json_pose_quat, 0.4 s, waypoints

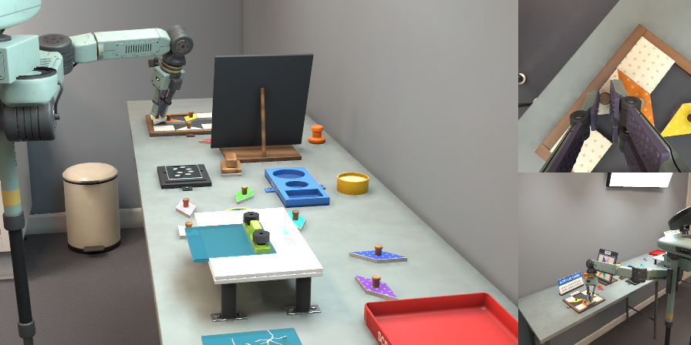R 403 602 55, -34 26 -90, 60 80 1, 12. Base. Camera 856 -1700 589, -6 95 -30, 100 6 1
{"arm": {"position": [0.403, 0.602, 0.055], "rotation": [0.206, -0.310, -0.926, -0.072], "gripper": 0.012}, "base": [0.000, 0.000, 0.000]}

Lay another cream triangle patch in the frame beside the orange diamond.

{"arm": {"position": [0.403, 0.603, 0.042], "gripper": 0.000}}
